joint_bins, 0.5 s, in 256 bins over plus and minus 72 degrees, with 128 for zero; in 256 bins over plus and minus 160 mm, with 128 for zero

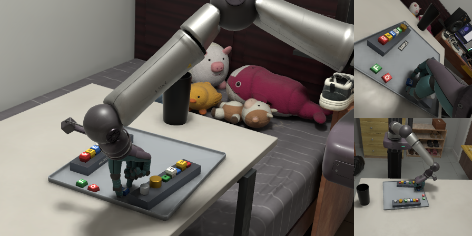R joints -16 75 37 67 110 -83 -31, 558 227 21, 0 0 -100, 17 -99 0, 18, tips 15 24 124, 15 70 125, 6 43 74, -10 40 66, -22 39 60. Torso joints 812. Base. Camera -109 1058 675, 49 -77 -41, -83 -56 5

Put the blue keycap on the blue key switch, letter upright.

128 128 128 128 128 128 128 14 128 133 128 128 123 128 128 128 128 128 128 128 128 128 128 128 128 128 128
